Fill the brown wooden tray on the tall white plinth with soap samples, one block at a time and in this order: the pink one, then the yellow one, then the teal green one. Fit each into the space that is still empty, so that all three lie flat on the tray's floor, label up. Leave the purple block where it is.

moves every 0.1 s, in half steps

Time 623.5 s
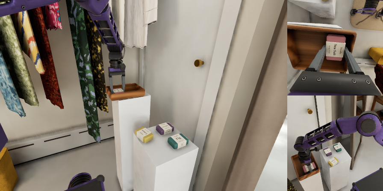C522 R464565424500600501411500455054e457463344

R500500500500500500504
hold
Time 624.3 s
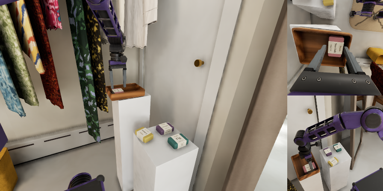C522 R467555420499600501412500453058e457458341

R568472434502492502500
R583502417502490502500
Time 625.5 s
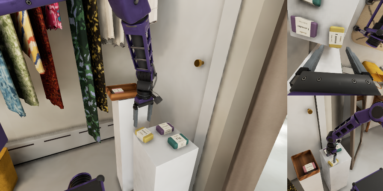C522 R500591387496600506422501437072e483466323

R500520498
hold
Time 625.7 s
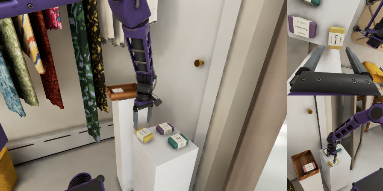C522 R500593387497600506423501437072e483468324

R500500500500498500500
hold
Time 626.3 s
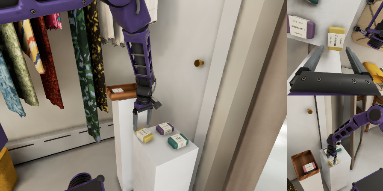C522 R500598387496600506423501437072e484470325

R500546500
R500538500
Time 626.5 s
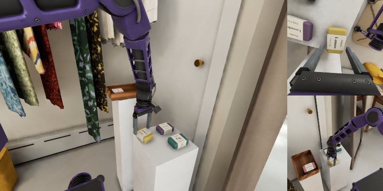C522 R500603387496600506423501437072e484474326

R500526498
R500512500
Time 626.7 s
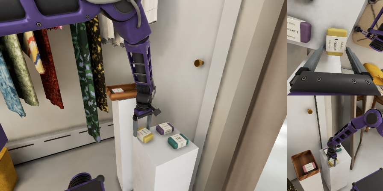C522 R500604387496600506423501437072e485476327

hold
hold
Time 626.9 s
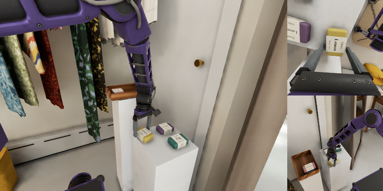C522 R500605387496600506422501437072e485476327

R498500500500500500473
hold
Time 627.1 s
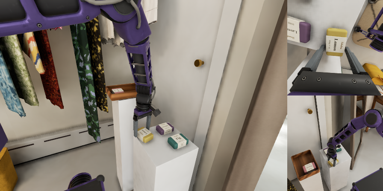C522 R500605387496600506423501437059e485476327

R500500500
hold
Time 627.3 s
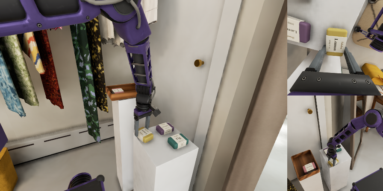C522 R500605387496600506423501437054e485476327

R500496500
R500476500500502500500
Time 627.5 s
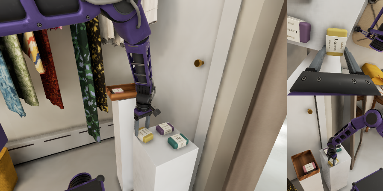C522 R500605387496600506423501437054e484476327

R500452500
R500430502500504500500
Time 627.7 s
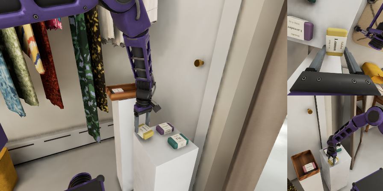C522 R500598387497600506422501438054e484472326

R500414502500506500500
R500396504500506500500
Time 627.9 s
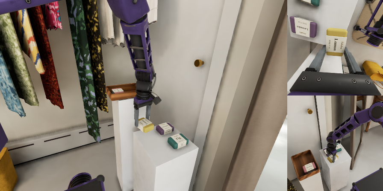C522 R500588387497600506420501440054e482466324

R496386508500506500500e482434468
R490384518498506500500
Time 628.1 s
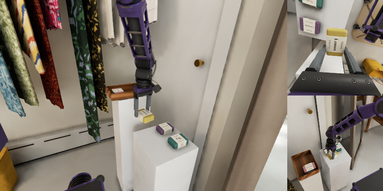C522 R499578388497600507419502441054e480458320

R484388530498506500500
R474400552500506500500
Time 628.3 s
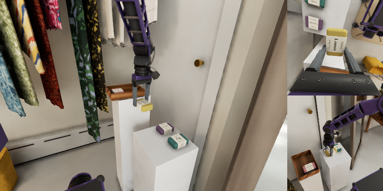C522 R497563393498600506418501443054e477452319

R464416570500506500500
R455436586500506500500
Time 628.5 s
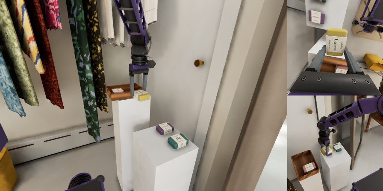C522 R492555401497600506416501445054e473450321

R451452596500506500500
R449470602500506500500
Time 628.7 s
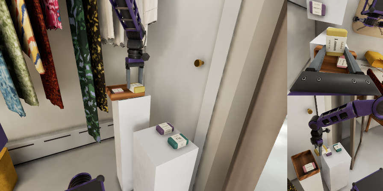C522 R487550412497600506415501447054e469452327

R447482606500506500500
R447492606502506498500
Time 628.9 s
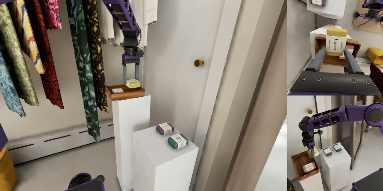C522 R481548423497600506414500449054e465458335

R447502602502506498500
R455510588502506500500
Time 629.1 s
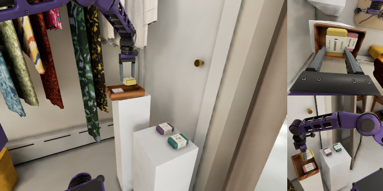C522 R475549434497600506413501451054e460466344

R464516572502506500500
R476518550502506498500
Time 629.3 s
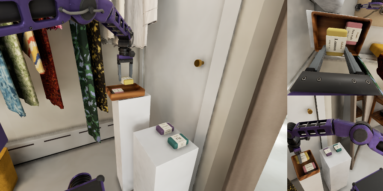C522 R472551441497600506412501453054e455474350

R484520532
R494512514
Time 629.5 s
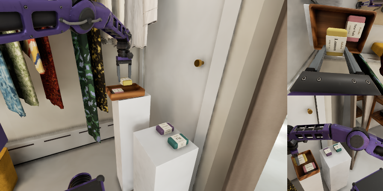C522 R470553443498600506411501454054e452480353

hold
R502498500
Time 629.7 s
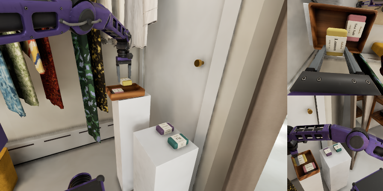C522 R470553443498600507411502454054e452481354

hold
hold
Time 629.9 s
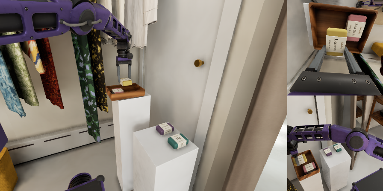C522 R470554443498600507411501454054e451481354

R500508498500502500500
R500522498
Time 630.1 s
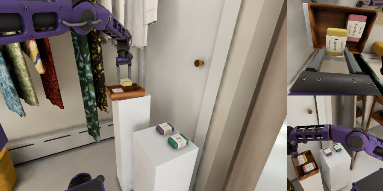C522 R470555443498600507411501455054e452481354

R502538498
R502548500
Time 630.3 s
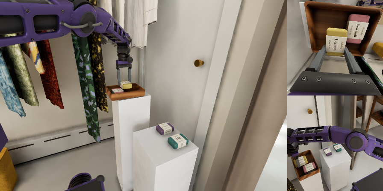C522 R471560443498600507411501455054e452482354

R500540500
R498528500
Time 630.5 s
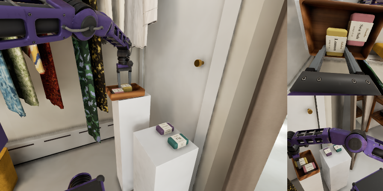C522 R471563443498600507411501455054e452484354

R490514494
R484506490
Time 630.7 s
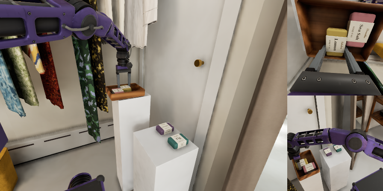C522 R469565442498600507411502455054e453484354

R480498488
R480500490
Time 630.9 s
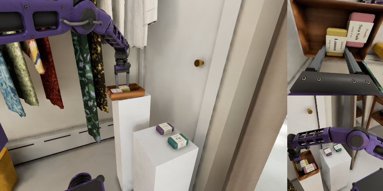C522 R467565441498600507411502455054e453481353

R486500492
R492500494
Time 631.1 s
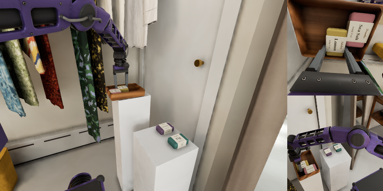C522 R466565440498600507411502455054e453479353

R496502498
R498504500
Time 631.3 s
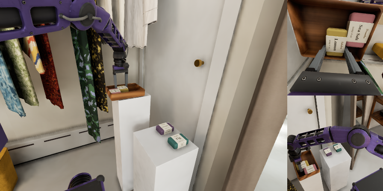C522 R466565440498600507411502455054e453478352

hold
hold
R498504500500500500510
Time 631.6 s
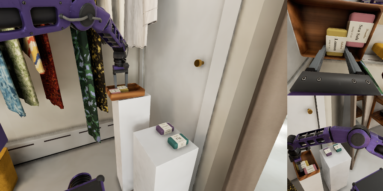C522 R466565440498600507411501455054e453478352

R498504500500500500504
hold
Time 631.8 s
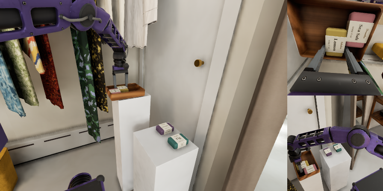C522 R465566440498600507411501455058e453478353

hold
R502488500
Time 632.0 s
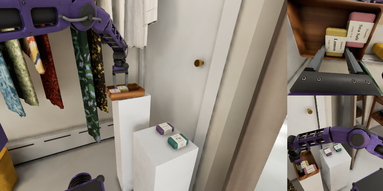C522 R465566440498600507411501455058e453478352

R500466500
R510446490500508500500
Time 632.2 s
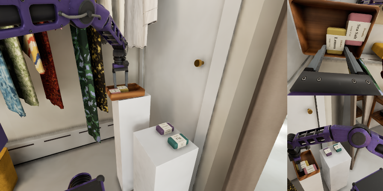C522 R465561440498600507411501455058e453477352

R526440476498518500500
R550452454498528500514
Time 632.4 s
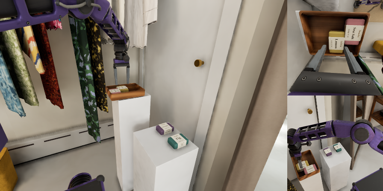C522 R469555437499600506407501463058e454472350

R574474431498538500500e546442450
R589492417498544500500
